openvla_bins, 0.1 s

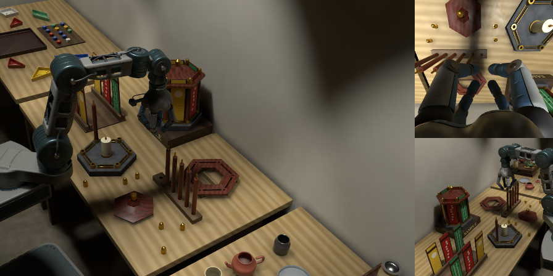R -183 -40 1693, -9 80 60, 16 -58 80, 31, tips 0 -25 157, 25 0 158, 0 25 158, -26 0 158. Base. Camera 1269, 8 -80 -60

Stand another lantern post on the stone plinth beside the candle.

138 139 127 128 128 128 50 128 128 128 128 128 128 128 128 128 128 128 128 128 128 128
